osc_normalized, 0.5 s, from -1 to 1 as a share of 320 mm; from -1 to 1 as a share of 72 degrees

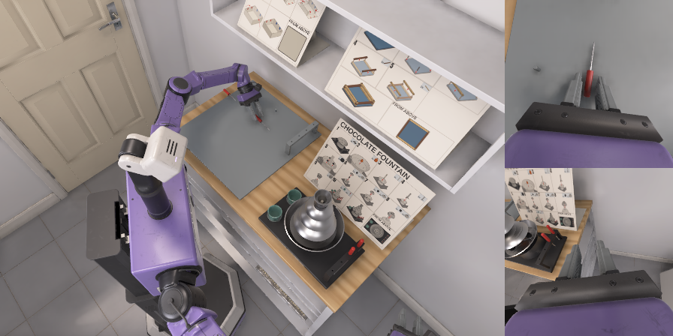R 661 -404 255, 55 65 -53, 76 -65 0, 31. L 466 572 29, 27 -59 -76, -91 -41 0, 28. Base. Camera 200 -490 1325, 12 52 -85, 98 -22 0

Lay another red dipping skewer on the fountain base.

[0.000, 0.000, 0.000, 0.000, 0.000, 0.000, 0.34, 0.001, 0.000, 0.003, 0.006, 0.000, -0.001, 1.00, 0.000, 0.000, 0.000]
